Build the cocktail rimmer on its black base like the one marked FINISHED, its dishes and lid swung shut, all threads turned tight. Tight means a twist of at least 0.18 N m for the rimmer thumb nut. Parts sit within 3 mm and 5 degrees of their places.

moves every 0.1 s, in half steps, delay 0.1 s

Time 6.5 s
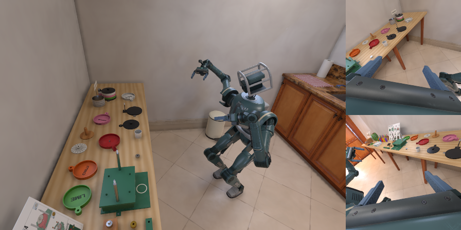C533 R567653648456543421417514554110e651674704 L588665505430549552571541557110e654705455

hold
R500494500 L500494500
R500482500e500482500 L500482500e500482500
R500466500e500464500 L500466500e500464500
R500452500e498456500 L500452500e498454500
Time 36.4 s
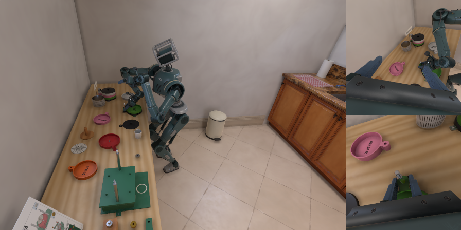C533 R400732626430571488483500599029e396664687 L420648583431549553572541556110e486688532

hold
hold
R500508500502500498517
hold
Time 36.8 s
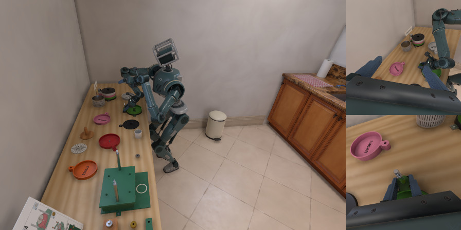C533 R400733625430570487483500598030e397664687 L421648583431549553572541556110e486688532

R500504500
hold
hold
hold
R500486500
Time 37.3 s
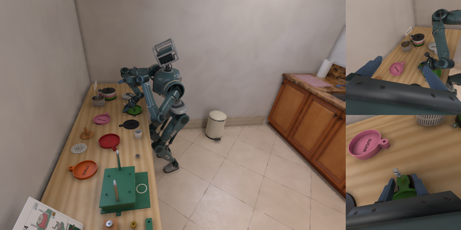C533 R400734626430571488483500598046e397665687 L420648583431549553572541556110e486688532

R498468500500500500540
R496446498500502500540
R490430490500504500540
R469434473500512500539
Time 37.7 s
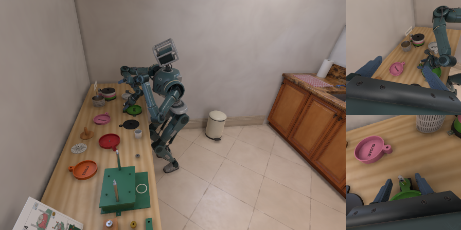C533 R400725625430571489484500599066e396661688 L420648583431549553572541556110e486688532

R449448456500522500500
R436466444500528500500
R432482440500528500500e516500445
R436500444500526500500e518510443
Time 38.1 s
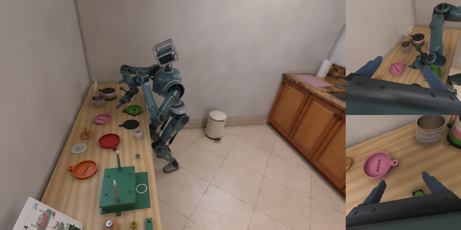C533 R388715615430571500500500600100e398657683 L420648583431549553572541556110e486688532

R442514450500524500500e520516443
R459518463500516502500
R475514477498510502500
R488508488
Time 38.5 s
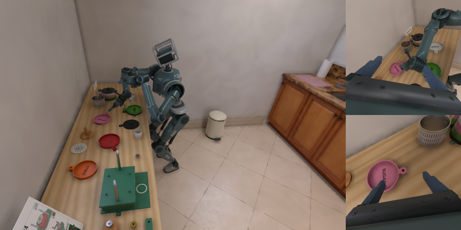C533 R378717606430571512516500599100e402659672 L420648583431549553572541556110e486688532

R494504494500502500500
hold
hold
hold
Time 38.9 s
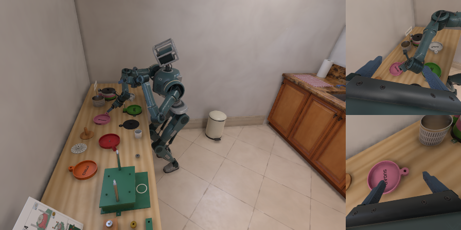C533 R376718605431571513518500598100e403660670 L420648583431549553572541556110e486688532

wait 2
R492508502500500500460
R482518503500500500460
R472530505500500500460
R464540507500500500467
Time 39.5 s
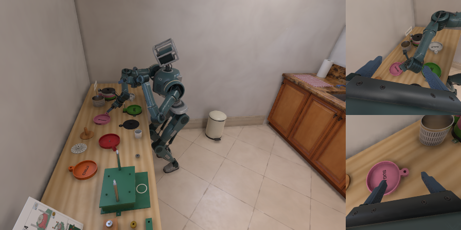C533 R375719605431571513518500598092e403661670 L421648583431549553572541556110e486688532

R464540507
R468536505
R474532505
R478528503
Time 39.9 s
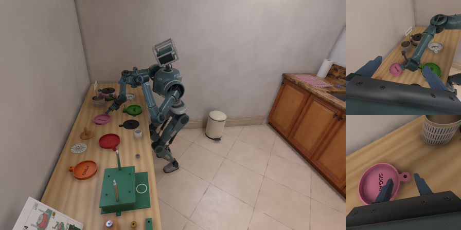C533 R368727606431571513518500598056e402666671 L420648583431549553572541556110e486688532

R482522503
R488518502
R494512502
R496504500
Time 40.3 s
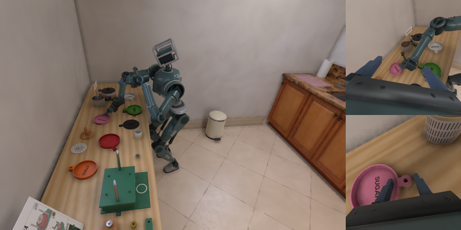C533 R363733607431571513518500598055e402669671 L420648583431549553572541556110e486688532

R498500500498500502500
hold
R500500500500500500500
hold
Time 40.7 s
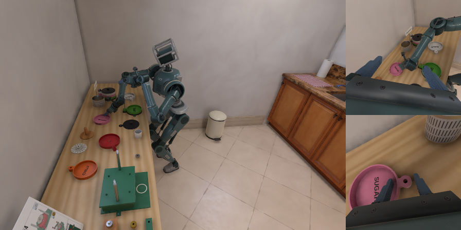C533 R363734607430570512517500598055e402670671 L420648583431549553572541556110e486688532

hold
hold
R500500500500500500460
R500500500500500500460
R500500500500500500460
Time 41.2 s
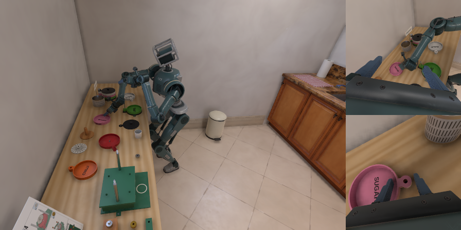C533 R363734607430571512517500598051e402670671 L420648583431549553572541556110e486688532

R500500500500500500460
R500500500500500500462
hold
R500492500500498500500
R500476500500496500500
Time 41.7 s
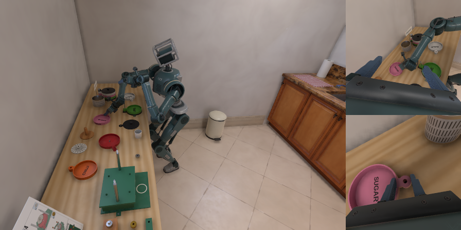C533 R363734607430571512517500598037e402670671 L420648583431549553572541556110e486688532

R502454500500488500500
R506430500498478500500
R516420500498466500500
R528424503500450500500
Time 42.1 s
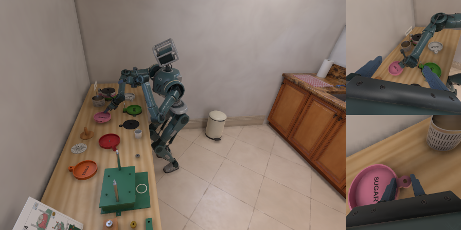C533 R363724607429571506508500600037e400664676 L420648583431549553572541556110e486688532

R536442507500438500500
R542462509498436500500e487462588
R546476509498436500500e493472584
R548482508500434500500e497482584
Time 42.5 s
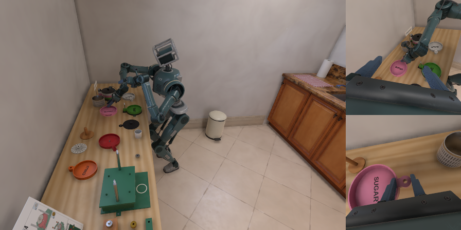C533 R371712608433570476466500594037e396653693 L420648583431549553572541556110e486688532

R548484510500434500500e501486584
R550486512498436500500
R552490512498436498500
R552492514500434500500
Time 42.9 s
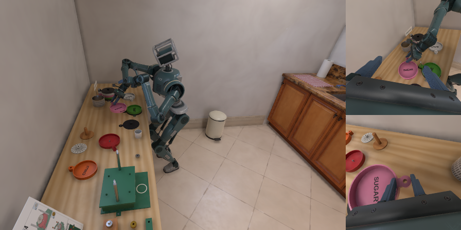C533 R382708611452570447426500567037e396650711 L420648583431549553572541556110e486688532

R553494516500434500500e516478554
R555498516500434498500e517468539
R550498514500438498500e513476528
R544498515498444500500e507504528
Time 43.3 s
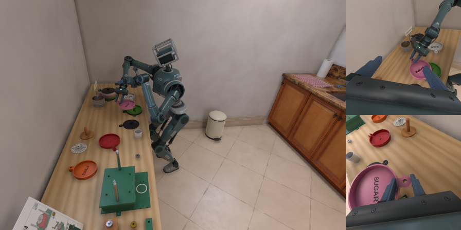C533 R393707614484571431403500523037e399646724 L420648583431549553572541556110e486688532

R538500513498452500500e499534526
R528502511500466500500e497538518
R516500507500478500500e498520508
R510500504500488500500e500510504
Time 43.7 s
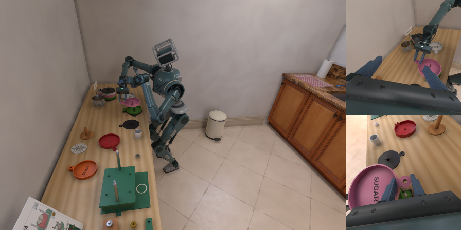C533 R401707617508571430401500489037e400650729 L420648583431549553572541556110e486688532

hold
R502500500500498500500
hold
hold
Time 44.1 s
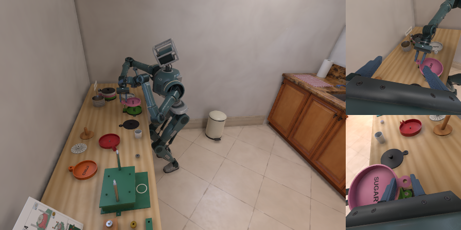C533 R403707617512570430401500483037e400651729 L420648583431549553572541556110e485688532

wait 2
R502502514
R503504528
R503506534
R503508532502500500500
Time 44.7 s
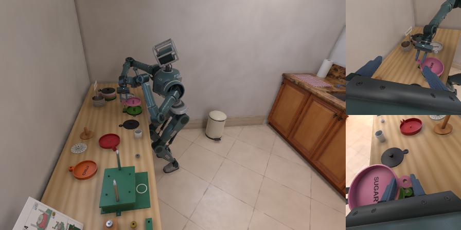C533 R403707620512570430401500483037e401652732 L420648583431549553572541556110e485688532

R503512520
R500514506
R500520500
R500526500
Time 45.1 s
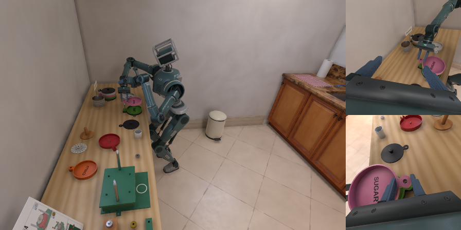C533 R403710625512571431401500483037e402654736 L420648583431549553572541556110e485688532

R500536500
R500546500
R500550500
R500548500e494514488
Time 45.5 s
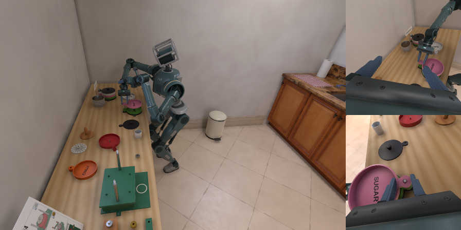C533 R403718625512571431401500483037e401657735 L420648583431549553572541556110e485688532

R500536500
R500524502
R500510500
hold
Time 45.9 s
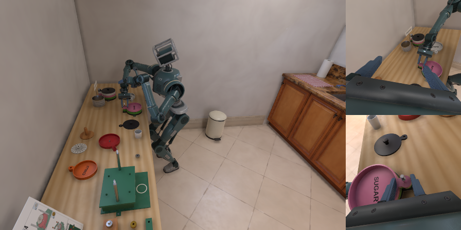C533 R403726625512571431401500483037e400660733 L420648583431549553572541556110e486688532

hold
R500504500500500500518
hold
hold
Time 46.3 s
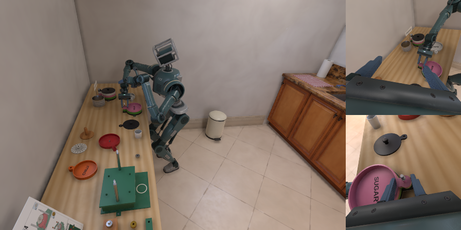C533 R403726625511571431401500483043e400660733 L420648583431549553572541556110e486688532

hold
hold
hold
R500488508 L502514498500500498490
R499474518 L504532496500500494500
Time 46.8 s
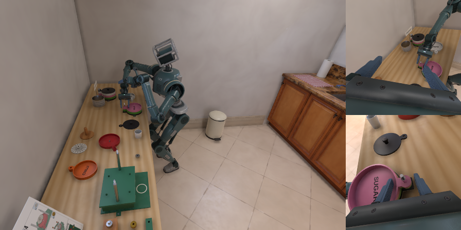C533 R403726625512571431401500483055e400660733 L420648583431549553572541556109e486688532

R495458532500498500500 L506556492500500488500
R493448546500496500540 L508576490501500484500
R496460568502492500540 L510590488501500482500
R501480586506486500540 L512596486501500480500
